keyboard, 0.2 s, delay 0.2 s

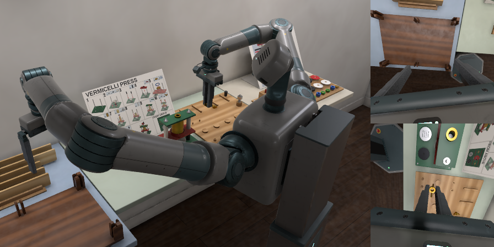R 125 882 1491, 1 100 0, -59 1 80, 17. L -382 739 906, 0 100 0, 64 0 77, 128. Base. Camera 1080, 1 56 83, 100 -3 0

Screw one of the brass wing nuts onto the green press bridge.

R> a42 s23 q8 x10
